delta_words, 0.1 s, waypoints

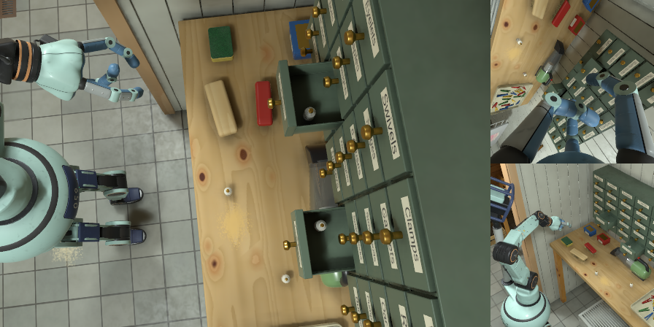R -205 680 280, 76 65 7, 62 -75 22, 46, tips 0 28 102, 28 16 147, -28 16 147. Camera 1128, 0 98 19, 100 0 0

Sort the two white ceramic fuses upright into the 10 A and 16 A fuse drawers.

R right 14 down 25 near 3 tipnear 12 ccw 6 tipright 1 close 1t500500499i500500500m500500500
